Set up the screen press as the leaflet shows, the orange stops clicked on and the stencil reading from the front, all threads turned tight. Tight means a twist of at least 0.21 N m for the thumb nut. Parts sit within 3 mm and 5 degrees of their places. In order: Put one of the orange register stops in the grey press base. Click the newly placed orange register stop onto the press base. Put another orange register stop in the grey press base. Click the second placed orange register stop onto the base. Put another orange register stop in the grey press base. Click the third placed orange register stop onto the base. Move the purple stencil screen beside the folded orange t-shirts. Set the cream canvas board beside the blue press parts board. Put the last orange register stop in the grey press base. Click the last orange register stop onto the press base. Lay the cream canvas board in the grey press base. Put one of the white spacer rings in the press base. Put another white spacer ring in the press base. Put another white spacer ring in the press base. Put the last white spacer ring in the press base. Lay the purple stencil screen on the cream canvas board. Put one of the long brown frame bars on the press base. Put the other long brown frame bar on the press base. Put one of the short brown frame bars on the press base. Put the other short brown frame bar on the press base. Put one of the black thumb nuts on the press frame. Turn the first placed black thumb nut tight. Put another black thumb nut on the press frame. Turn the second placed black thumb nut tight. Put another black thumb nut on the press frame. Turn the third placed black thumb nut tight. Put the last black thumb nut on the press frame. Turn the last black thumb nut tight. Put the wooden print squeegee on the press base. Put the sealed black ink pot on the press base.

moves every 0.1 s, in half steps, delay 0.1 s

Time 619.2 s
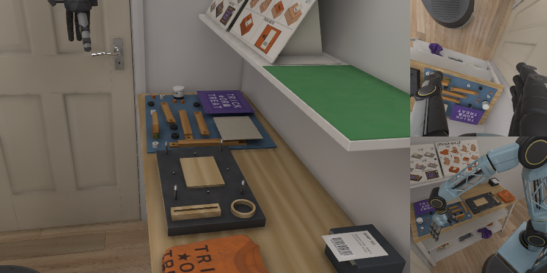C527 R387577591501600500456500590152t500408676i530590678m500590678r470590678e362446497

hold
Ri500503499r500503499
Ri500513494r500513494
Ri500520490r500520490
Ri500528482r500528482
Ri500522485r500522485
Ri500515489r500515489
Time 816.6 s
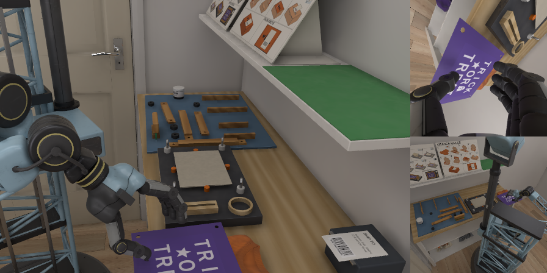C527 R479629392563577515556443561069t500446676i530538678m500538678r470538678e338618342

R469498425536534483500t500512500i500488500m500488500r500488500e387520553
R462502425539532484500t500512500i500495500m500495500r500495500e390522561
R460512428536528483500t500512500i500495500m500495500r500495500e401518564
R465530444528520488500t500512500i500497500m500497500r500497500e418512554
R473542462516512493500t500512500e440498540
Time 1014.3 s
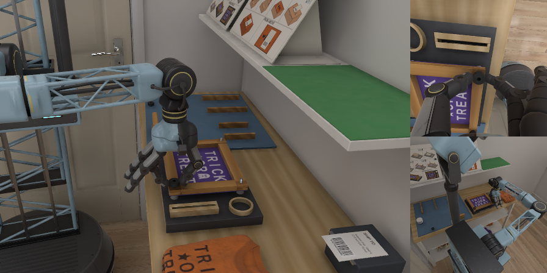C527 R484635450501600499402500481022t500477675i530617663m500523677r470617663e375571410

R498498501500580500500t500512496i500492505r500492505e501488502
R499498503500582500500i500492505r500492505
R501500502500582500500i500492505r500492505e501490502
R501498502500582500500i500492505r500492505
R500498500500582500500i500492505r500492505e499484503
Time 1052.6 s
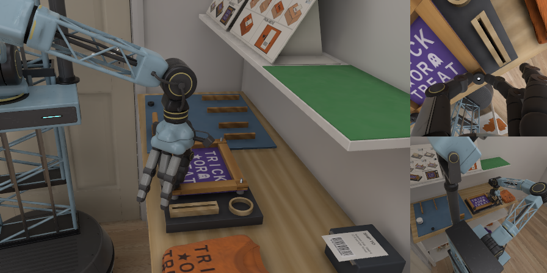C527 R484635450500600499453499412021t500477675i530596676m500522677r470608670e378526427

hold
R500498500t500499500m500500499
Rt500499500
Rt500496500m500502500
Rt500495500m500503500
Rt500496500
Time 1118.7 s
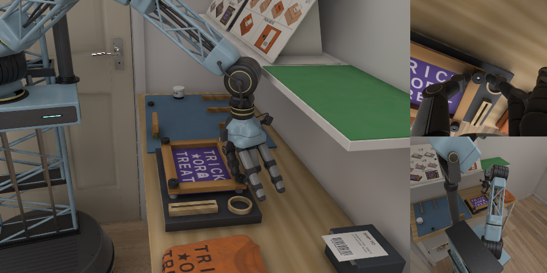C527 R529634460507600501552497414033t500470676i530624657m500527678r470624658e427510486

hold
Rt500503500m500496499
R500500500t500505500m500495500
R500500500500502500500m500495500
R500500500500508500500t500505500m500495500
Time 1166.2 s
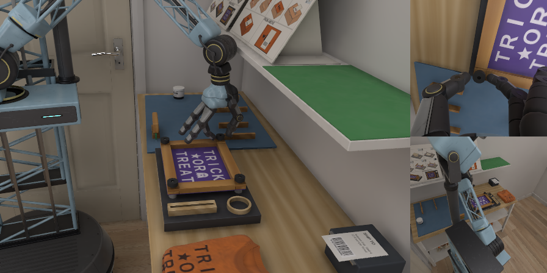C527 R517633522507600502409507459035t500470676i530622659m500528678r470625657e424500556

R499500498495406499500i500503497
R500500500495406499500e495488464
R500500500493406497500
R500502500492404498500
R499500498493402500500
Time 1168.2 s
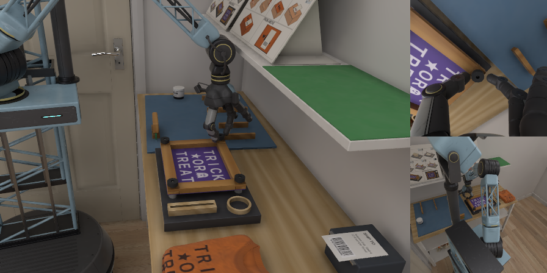C527 R517633522508600500556495583035t500470676i530622659m500528678r470625657e421495510

R498502501493402500500
R499500498493402500500
R500500500495402499500
R499498498495404499500
R499498498493406500500
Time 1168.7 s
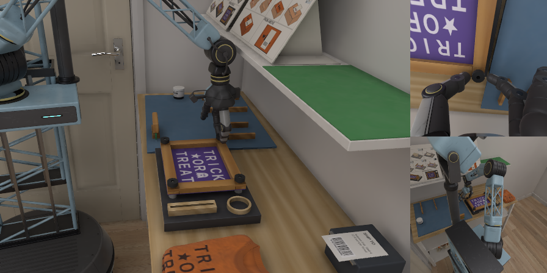C527 R517634522508600501467502594035t500470676i530622659m500528678r470625657e421498499

R500498500493406500500
R498500501495406499500
R500500500495406499500
R500498500493406500500e500518465
R500500500493406500500t500504500i500502498m500497500
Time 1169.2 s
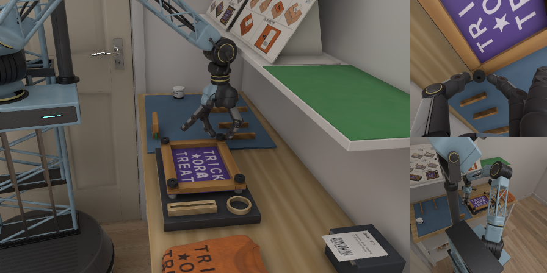C527 R517633521507600500406507534035t500470676i530622659m500528678r470625657e421503487

R500502500495406499500t500505500m500495500
R497504499495416499500t500505500m500495500
R499502498497450499500t500501500i500503497m500499500
Rt500503499i500502498m500494498r500498502
R500500500500498500500t500508497i500499501m500487495r500495505
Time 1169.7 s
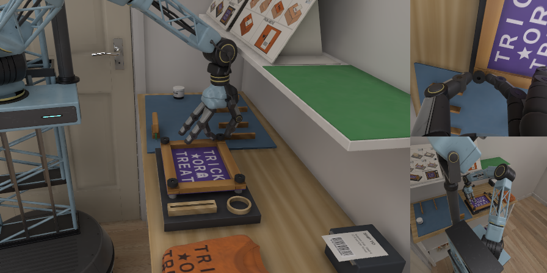C527 R517634521507600500406507467028t500473676i530621660m500525678r470625657e421508478

Rt500513495i500495504m500480492r500493506
Ri500493506m500481493r500492507
Rt500512496i500492506m500481493r500492506
Ri500493505r500492506
R501498502i500495503r500492506
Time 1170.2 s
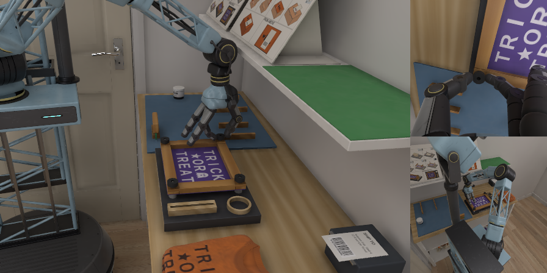C527 R517634521507600500406507467024t500475675i530612668m500523677r470615665e421509477

Rr500492505
R499498503
Ri500503498r500498501
Rr500496502
Rr500495503
R499498503503526501500
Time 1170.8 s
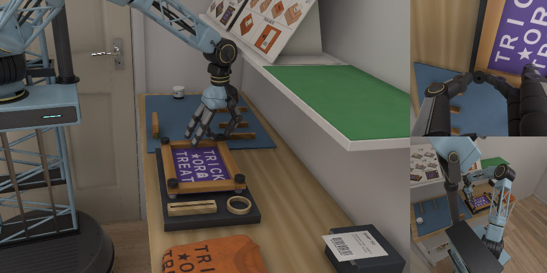C527 R517634521507600500406507467024t500476675i530604673m500523677r470605672e421508478

R499498503504564500500r500496502
R499496503507588500500
R499496503507594500500
R499498503507596500500t500512496r500498501
R500498504505596501500
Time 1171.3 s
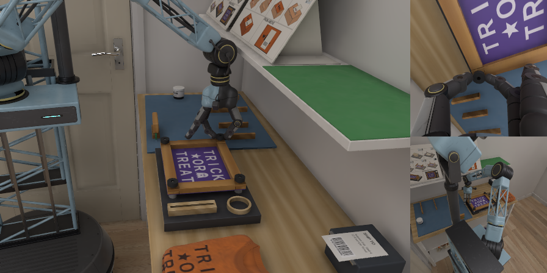C527 R517634521508600501406507532024t500475675i530604673m500523677r470599675e421504484

R500498504505596501500
R500500504507596500500
R500500504507596500500
R500500504508596502500
R500498504508598502500
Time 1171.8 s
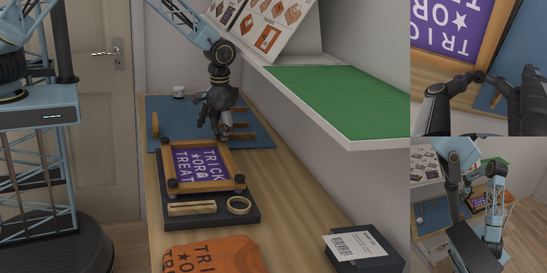C527 R517634521508600501466502594024t500475675i530604673m500523677r470598675e421499496

R502498503507600500500
R502498503507600500500
R502498503507600500500e503488552
R502498503508600502500
R502498503507600500500
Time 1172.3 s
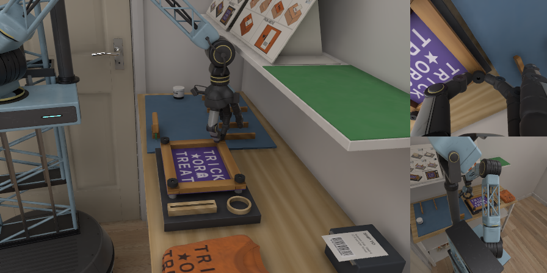C527 R517634522507600501555495584024t500475675i530604673m500522677r470598675e421496508

R502498503507600500500
R502498503507600500500
R502498503507600500500
R501498502507600500500
R501498502507600500500
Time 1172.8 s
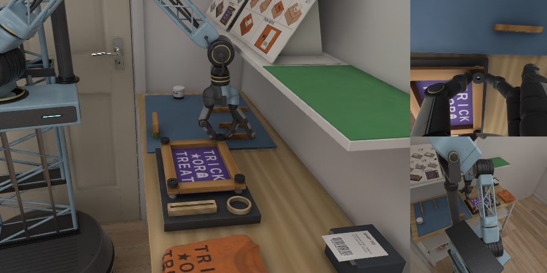C527 R517634522507600501600493506024t500475675i530604673m500522677r470598675e422494519

R501498502506600499500
R501498502506600499500
R501500502507600500500e502502550
R501500502507600500500
R501500502507600500500
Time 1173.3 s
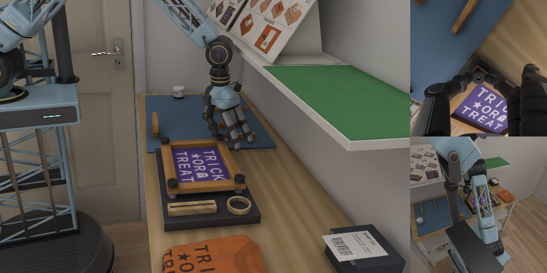C527 R517634522507600502564497423024t500475675i530604673m500523677r470598675e422494531

R501500502505600501500
R501500502505600501500
R499498503505600501500
R498498501507600500500
R500498500507598500500
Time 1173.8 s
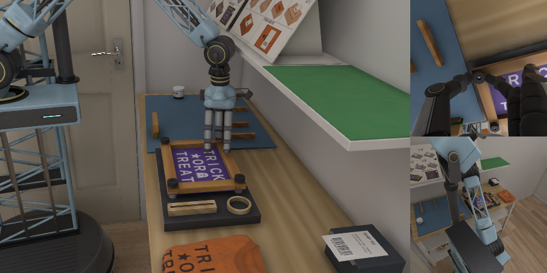C527 R517634522507600502476503403024t500476675i530604673m500523677r470598675e423496543

R498498501505596501500
R499498503505594501500
R499498503507596500500
R499498503507596500500e504518549
R499498503507596500500t500511496m500483494r500499500
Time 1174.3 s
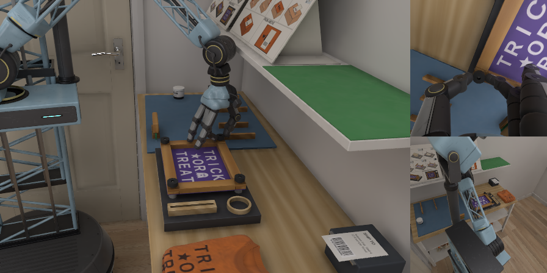C527 R517634522507600502409508458024t500475675i530604673m500523677r470598675e424499553

R499498503505596501500t500505498i500502499m500492498
R499498503507596500500t500500499i500501500m500500501r500501500
R500498504505576501500t500499500m500501500r500501500
R499498503503540501500m500501500
R500500500m500501499
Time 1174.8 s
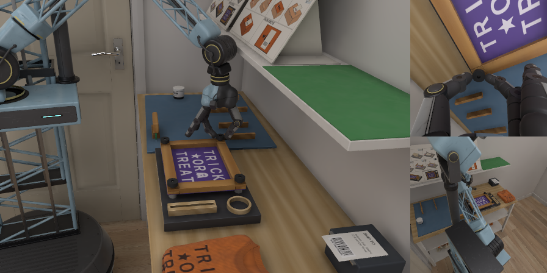C527 R517634523507600502406506535027t500474675i530604673m500524678r470598675e424504565

Rt500498500i500502499m500503500r500501499
R499500498t500497500m500502500
hold
Ri500505497m500501500r500507496
R498500497i500510493r500516491
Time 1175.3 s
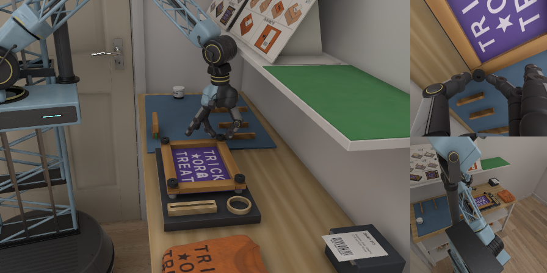C527 R517634522507600502407506536031t500471676i530606672m500526677r470599675e425505565

Rt500499500i500508494m500502500r500516490
Ri500512490r500514490
Rr500506495
Rr500507495
R500500500500496500500i500507495
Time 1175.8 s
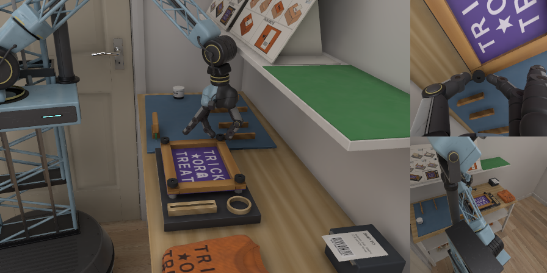C527 R517634522507600502407506536034t500470676i530614666m500528677r470614666e425505565

R500498500497464499500
R499496498495428499500r500507494
R499494498495410499500i500506494
R499496498495406499500e495482461
R500498500495404499500
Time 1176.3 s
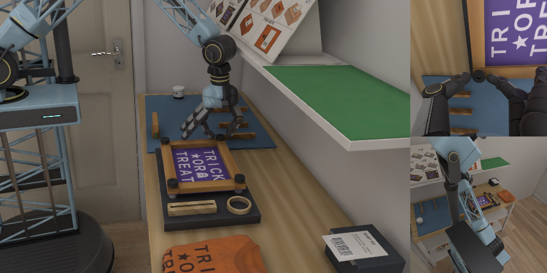C527 R517633522507600502402508484034t500470676i530621660m500528677r470624658e424501559

R500500500493406497500
R499498498493406497500
R498500501493406500500
R500500500493406500500
R502502499495404499500
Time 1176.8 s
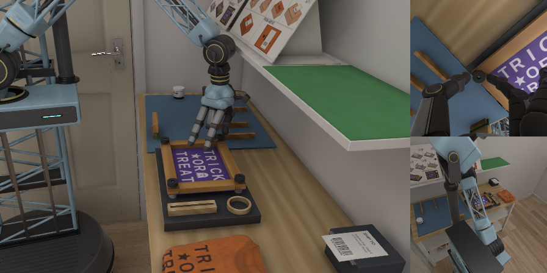C527 R517633522507600501452505413034t500470676i530624657m500528677r470625657e423497548

R499500498495404499500
R499498498493402497500e496492463
R500498500493402497500
R500500500493402500500
R500500500493402500500
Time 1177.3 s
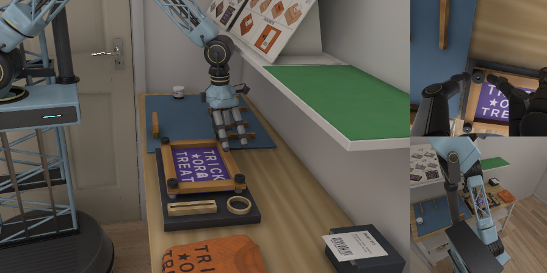C527 R517634522508600501540498408034t500470676i530624657m500528677r470625657e422495537

R498498501495402499500
R498498501495402499500
R499498498493402500500
R500498500493402500500
R500498500495402499500
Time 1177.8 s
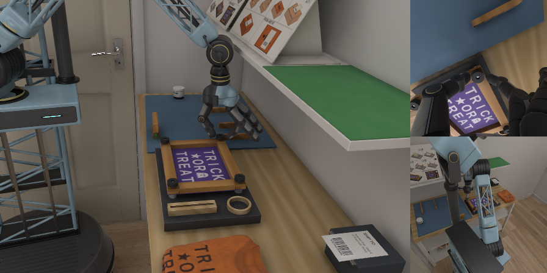C527 R517633522507600501597493478034t500470676i530624657m500528677r470625657e422494525

R500498500495402499500
R500500500493402497500
R498500501493402497500e497502464
R497500499493402500500
R500500500493402500500
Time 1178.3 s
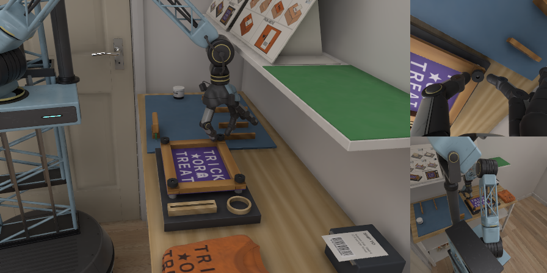C527 R517633522508600501576493565034t500470676i530624657m500528677r470625657e421494514

R500502500493402500500
R497502499495402499500
R498502501495402499500
R499500498493402500500
R500498500493404500500
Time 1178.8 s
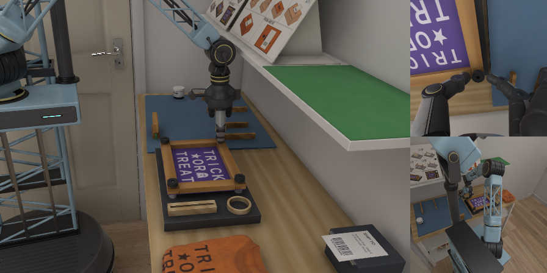C527 R517634522508600501493500600034t500470676i530624657m500528677r470625657e421497502

R500498500495406499500
R499498498495406499500
R499500498495406499500e499514463
R500500500493406497500
R500498500493406497500
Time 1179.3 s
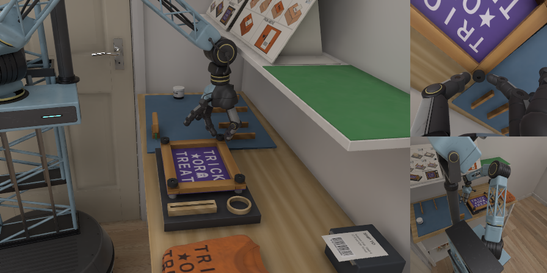C527 R517633521507600501418506557034t500470676i530624657m500528677r470625657e421501490

R497500499493406500500t500501500
R499502498493406500500t500504500m500496500
R500504500495408499500
R500502500496434498500t500504500
R500500500497472499500t500504500m500496500
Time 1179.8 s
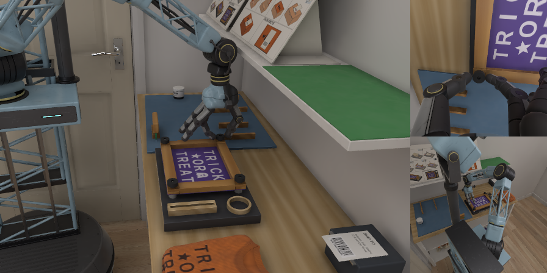C527 R517634521508600501404508474028t500473676i530624657m500525677r470625657e421507479

Rt500501500i500500501m500498500
Rt500505498i500498502m500491497r500497502
R500500500t500509496i500494505m500484494r500494505
Rt500512496i500493506m500481493r500492507
Rt500512496i500492506m500481493r500492506
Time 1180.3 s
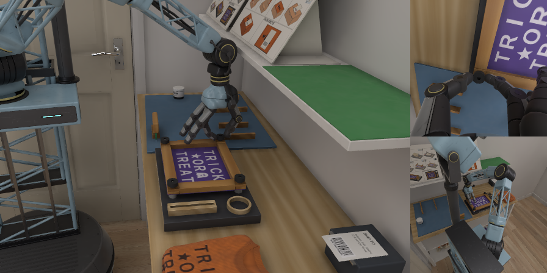C527 R517634521508600500405507468023t500476675i530621660m500523677r470621660e421508478

R500498504i500492506r500492506
Ri500492506r500492506
Ri500492505r500492505
Rt500510497i500492505r500492505
Ri500492505
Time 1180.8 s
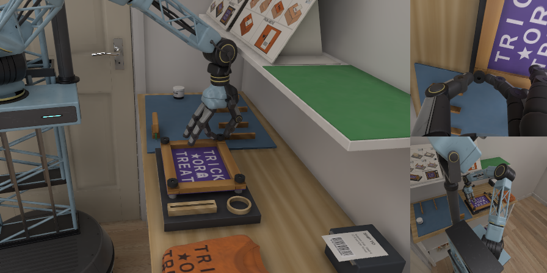C527 R517634521508600500405507469022t500477675i530609668m500523677r470608670e421508478

R501500502503512501500i500492505r500493504
R499500503504546500500i500492505r500494503
R499500503505578501500i500492504
R500500504505594501500i500495502r500496502
R500500504507596500500r500496502
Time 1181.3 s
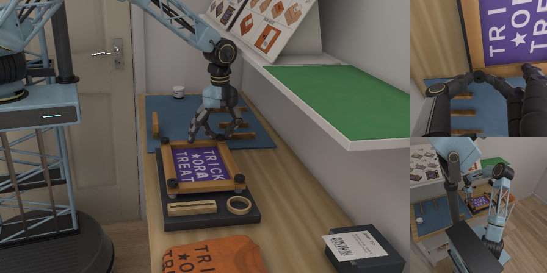C527 R517634521507600501401507508022t500477675i530598675m500523677r470600674e421506481

R500500504507596500500i500498501
R500500504508596502500
R500502504508596502500
R503502505507596500500
R503502505505596501500
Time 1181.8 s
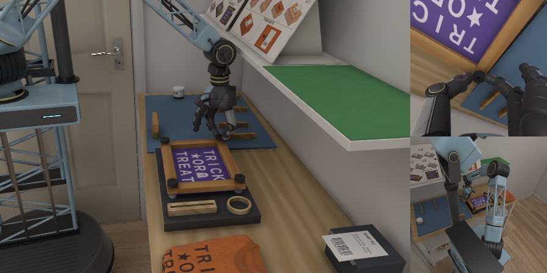C527 R517634521508600501444503583022t500477675i530595676m500522677r470596676e421500492

R503502505508598502500
R502502503508600502500
R502502503507600500500
R503500505507600500500
R502500503508600502500e502492550
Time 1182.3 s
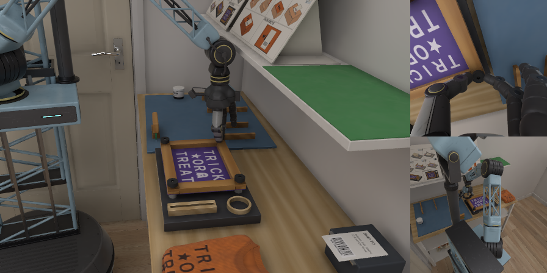C527 R517634522508600500531497595022t500476675i530595676m500521677r470596676e421496504

R502500503508600502500
R502500503507600500500
R502502503507600500500
R502502503507602500500t500512496m500484494r500498500
R502502503507602500500
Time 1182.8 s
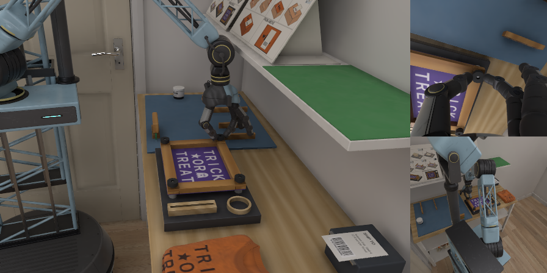C527 R517634522507600501595493531022t500475675i530595676m500521677r470596676e422495517

R502502503507600500500
R502502503507600500500
R502502503507600500500
R501502502506600499500
R501502502506600499500
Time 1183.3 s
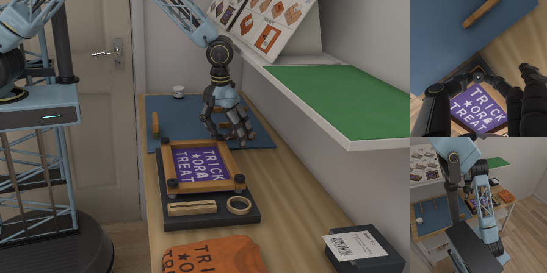C527 R517634522507600502581495442022t500476675i530595676m500521677r470594676e422494527

R502502503507600500500
R502504503507600500500e506508553
R502502503507600500500
R502502503505600501500
R501502502505600501500
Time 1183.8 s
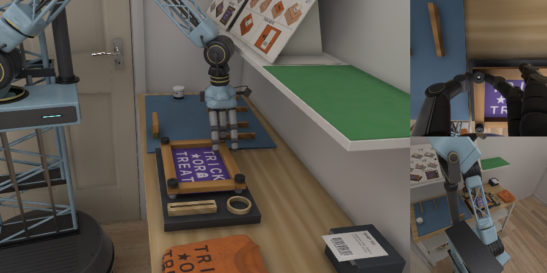C527 R517634522507600502503502400022t500477675i530595676m500522677r470594676e422495539

R501500502507600500500
R501500502507598500500
R501500502507596500500
R502500503505596501500
R502500503505596501500
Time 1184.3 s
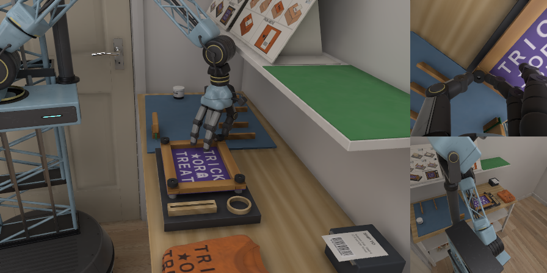C527 R517634522508600502423507437021t500477675i530595676m500522677r470594676e423498551

R502502503507596500500
R501502502507596500500t500506498m500489497e505522548
R501502502507596500500t500501500m500498500
R500502504505590501500t500499500m500501500
R500502504504556500500t500499500
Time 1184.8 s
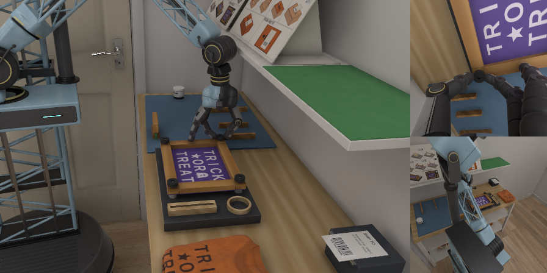C527 R517634522507600502402507520023t500477675i530595676m500523678r470594676e424503562

R501502502503520501500t500499500
Rt500499500m500500499
R499500498t500496500i500502499m500502500r500502499
Rm500502500
Rm500502500
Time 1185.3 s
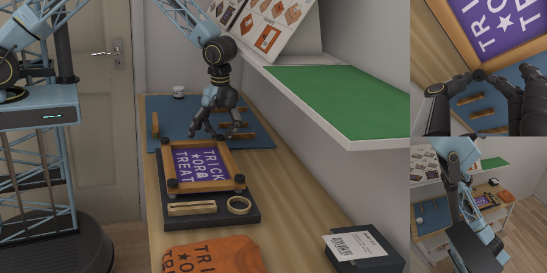C527 R517634523507600502407506536028t500474675i530595676m500525677r470595676e425505565

R499500498t500498500i500512493r500512494
R498500497t500498500i500518489r500516491
Ri500520488r500521488
R499498498i500517488m500501501r500518488
Ri500511491r500512491
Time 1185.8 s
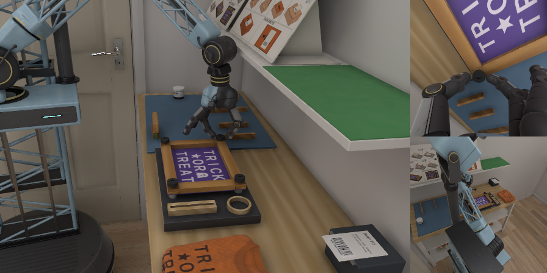C527 R517634522507600502407506536033t500471675i530615665m500527677r470615665e425505565

Ri500507494r500506495
R500498500497480499500r500505496
R500496500495442499500
R499496498495416499500i500501499
R499498498495406499500
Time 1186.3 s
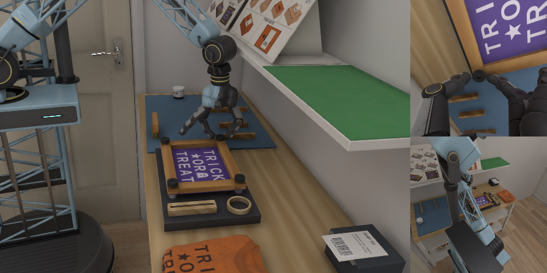C527 R517634522507600502401507509034t500470675i530624657m500528678r470623659e424503563

R500498500495406499500e495484464
R500498500493406500500
R500500500492408498500
R499500498493406497500
R498500501495404499500
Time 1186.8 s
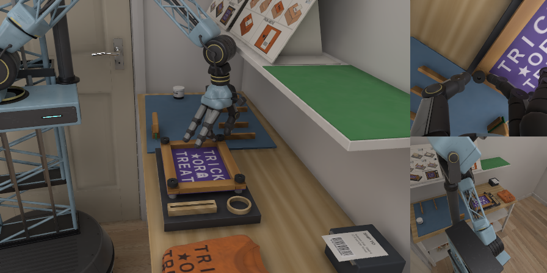C527 R517634522507600501431506428034t500470675i530625657m500528678r470623659e423499552

R500500500495404499500
R500502500493402500500
R499500498493402500500
R500498500495404499500
R500498500495404499500
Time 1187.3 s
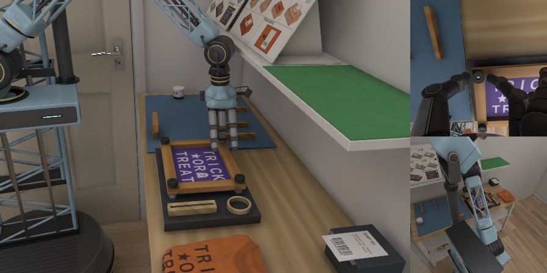C527 R517634522507600501515500401034t500470675i530625657m500528678r470623659e422496540

R500498500495402499500e496494463
R498498501495402499500
R498498501493402500500
R499498498492404498500
R500498500495404499500
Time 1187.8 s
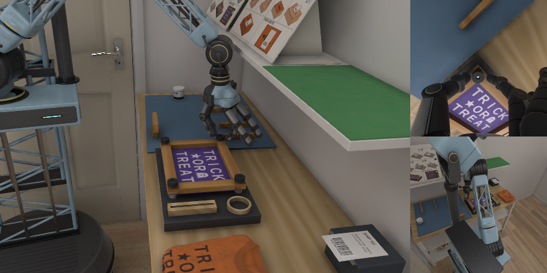C527 R517633522507600501588494453034t500470675i530625657m500528678r470623659e422494529

R500498500495402499500
R500500500495402499500
R498500501493404500500
R499500498493404500500
R500500500495402499500
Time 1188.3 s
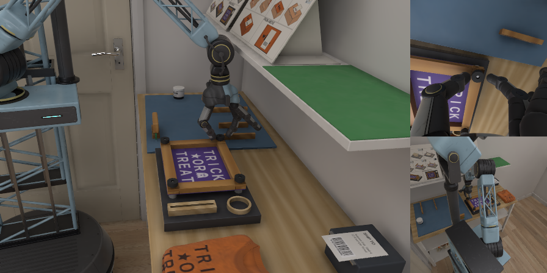C527 R517633522507600501591493541034t500470675i530625657m500528678r470623659e421494517

R500500500495402499500e498504462
R497500499493404500500
R498502501493404500500
R500502500495402499500
R499502498495402499500m500499500
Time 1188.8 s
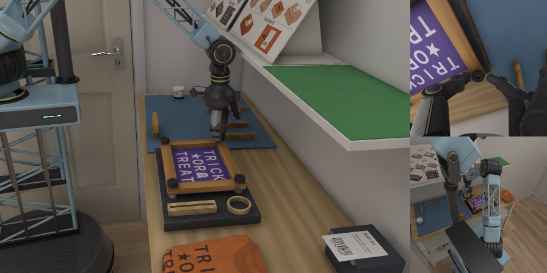C527 R517634522507600501522498598034t500470675i530625657m500528678r470623659e421496506

R498500501493404497500t500503501m500496500
R498502501492404498500t500504501m500495500
R500502500495420499500t500504500m500495500
R500500500498460501500t500501500m500498500
R499500498500490500500t500506498i500498502m500492497r500501499
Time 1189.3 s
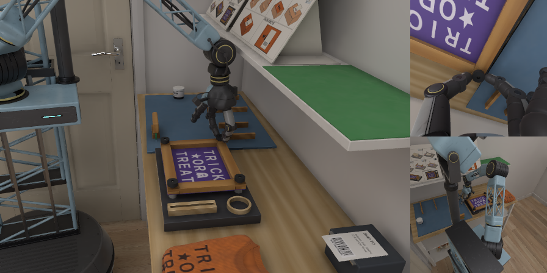C527 R517634521508600501444504583027t500473676i530625657m500524678r470623659e421499495

R500500500t500510497i500494505m500485495r500497503
Rt500513496i500493506m500481493r500493506
Ri500492506r500490508
R500498500500506500500i500492506r500491507
R500500500503536501500t500509497i500492506m500484495r500493505
